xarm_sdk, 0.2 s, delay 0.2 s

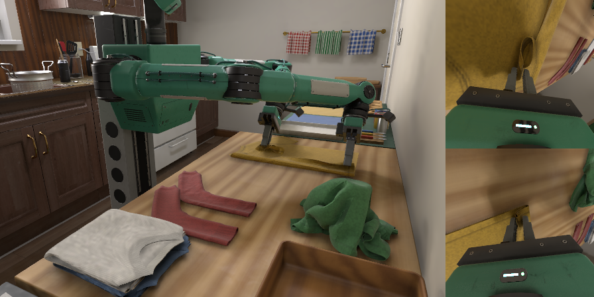R 742 -47 30, -1 -50 -87, -1 -87 50, 15. L 470 25 30, 0 -64 -77, 1 -77 64, 15. Base. Camera 775 -951 352, -41 86 -32, 90 43 -1
right.set_servo_cartesian([742.2, -47.2, 30.3, 150.2, 0.2, -0.5])
right.set_gripper_position(114)
left.set_servo_cartesian([469.9, 24.9, 30.1, 140.2, 0.3, 0.2])
left.set_gripper_position(112)
base.move(0.0, 0.0, 0.0)

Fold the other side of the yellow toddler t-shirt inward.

right.set_servo_cartesian([742.3, -36.6, 31.6, 150.2, 0.2, -0.5])
right.set_gripper_position(137)
left.set_servo_cartesian([470.0, 39.3, 31.2, 140.2, 0.3, 0.2])
left.set_gripper_position(151)
base.move(-0.1, 0.0, 0.0)
